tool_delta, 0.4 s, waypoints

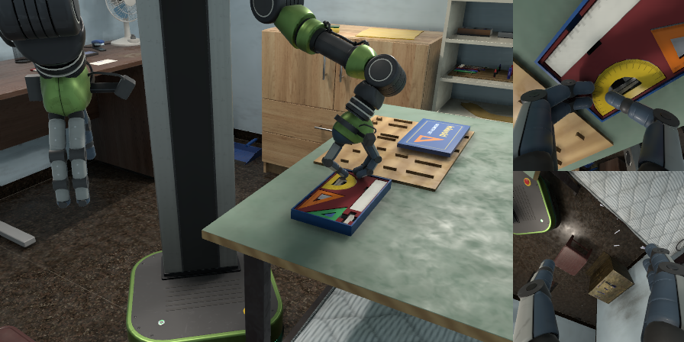R -241 269 597, 0 100 0, 18 0 -98, 126, tips 0 -75 146, 12 74 147, -12 74 147. L 213 466 986, 5 100 -3, -98 4 -20, 14, tips 0 17 129, 12 -14 131, -12 -15 131. Base. Camera 1247, 0 41 91, 100 1 0

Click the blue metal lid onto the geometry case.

R500500500500500500500 L502502496500499501504t500502500i500497500m500497500 B500500500
